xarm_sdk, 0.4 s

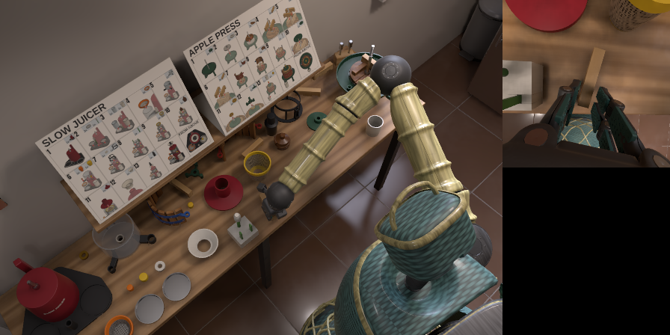R 543 91 811, 24 -2 -97, -8 -100 0, 30. Base. Camera -47 446 2323, 45 -22 -87, -52 -85 -5
arm.set_servo_cartesian([542.8, 91.0, 810.7, 179.9, -14.1, -4.7])
arm.set_gripper_position(230)
base.move(0.0, 0.0, 0.0)

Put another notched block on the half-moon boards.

arm.set_servo_cartesian([542.8, 90.5, 794.6, 180.0, -14.2, -4.7])
